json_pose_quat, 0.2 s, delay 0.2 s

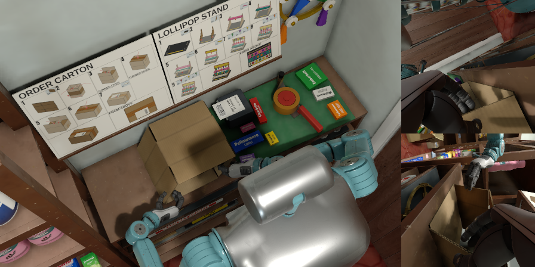R 374 -18 86, 71 10 -70, 9 97 23, 23, tips 16 29 124, 21 67 125, 4 68 125. L 377 234 74, 83 -37 -41, 47 86 19, 21, tips 16 -32 123, 21 -66 125, 4 -69 125. Base. Camera -154 285 1648, 40 -16 -90, -46 -89 -5
{"right": {"position": [0.374, -0.018, 0.086], "rotation": [0.376, 0.086, 0.918, 0.090], "gripper": 0.023, "thumb": [0.016, 0.029, 0.124], "index": [0.021, 0.067, 0.125], "middle": [0.004, 0.068, 0.125]}, "left": {"position": [0.377, 0.234, 0.074], "rotation": [0.542, 0.258, 0.798, -0.058], "gripper": 0.021, "thumb": [0.016, -0.032, 0.123], "index": [0.021, -0.066, 0.125], "middle": [0.004, -0.069, 0.125]}, "base": [0.000, 0.000, 0.000]}

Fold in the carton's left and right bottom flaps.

{"right": {"position": [0.392, -0.011, 0.072], "rotation": [0.377, 0.086, 0.918, 0.091], "gripper": 0.007, "thumb": [0.015, 0.033, 0.124], "index": [0.021, 0.062, 0.126], "middle": [0.004, 0.061, 0.126]}, "left": {"position": [0.398, 0.236, 0.069], "rotation": [0.541, 0.260, 0.798, -0.056], "gripper": 0.016, "thumb": [0.015, -0.032, 0.124], "index": [0.021, -0.061, 0.125], "middle": [0.004, -0.062, 0.125]}}
